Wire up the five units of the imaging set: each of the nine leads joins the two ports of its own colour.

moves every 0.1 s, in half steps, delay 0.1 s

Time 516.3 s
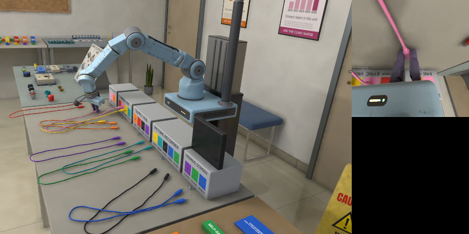C522 R399656647515597521418500558012e452551642

hold
hold
hold
R500492500
R500480500
R500462500500502500500e509474511
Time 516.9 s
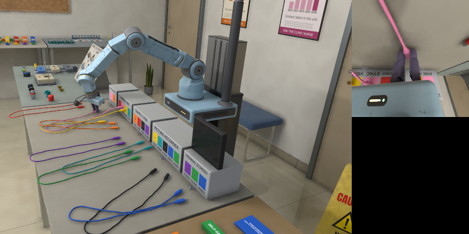C522 R399655647515597521418500558012e452550642

R500448502500504500500
R502440512500512500500
R501442524500522500500
R502462546500526500500
R501482568500528498500
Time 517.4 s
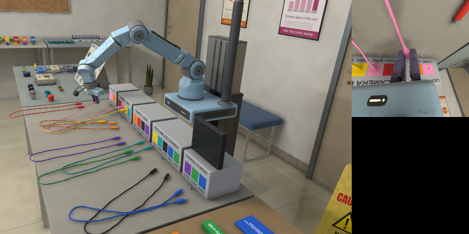C522 R399641650517597519426500567012e455541646

R500494583500530498500
R503500586500532500500
R504504582500530500500
R508508576500524500500
R515518557500516500500
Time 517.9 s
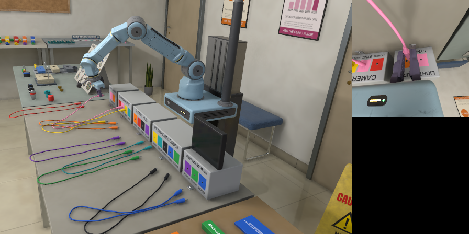C522 R400640673522597513448500585012e452539658

R521524536
R516520518
R509514509
R506508503
hold
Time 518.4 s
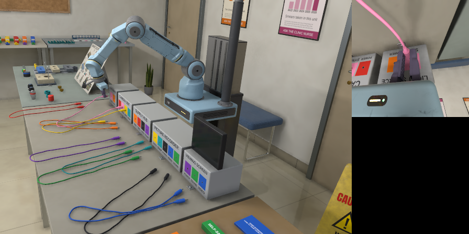C522 R404645680523597512452500587012e451539660

hold
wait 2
R502500502
R504500503
R509500505
R511500507e503492508
